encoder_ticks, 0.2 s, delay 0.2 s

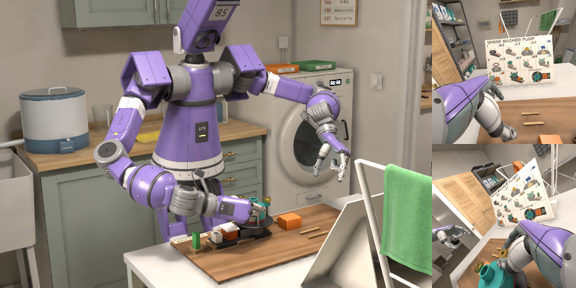R joints 47 41 -54 76 133 -43 -11, 481 -70 117, -29 89 -35, 95 31 -1, 7, tips 15 33 123, 15 64 125, 7 45 63, -10 43 55. L joints 57 64 -58 116 46 -53 80, 483 194 165, 12 -46 -88, -97 -25 0, 45, tips 15 -6 125, 15 -88 126, 6 -44 74, -10 -40 66. Torso joints 535. Base. Camera 1665 -889 665, -84 49 -24, 51 86 -3
2584,2518,1436,2909,3566,1561,1922,7,15,33,123,15,64,125,7,45,63,-10,43,55,2693,2772,1385,3368,2566,1444,2953,45,15,-6,125,15,-88,126,6,-44,74,-10,-40,66,535,0,0,2048

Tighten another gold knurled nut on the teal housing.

2567,2535,1439,2945,3560,1612,1942,0,21,72,102,24,23,101,7,45,63,-10,43,55,2694,2771,1384,3367,2565,1443,2954,45,15,-6,125,15,-88,126,6,-44,74,-10,-40,66,535,0,0,2048
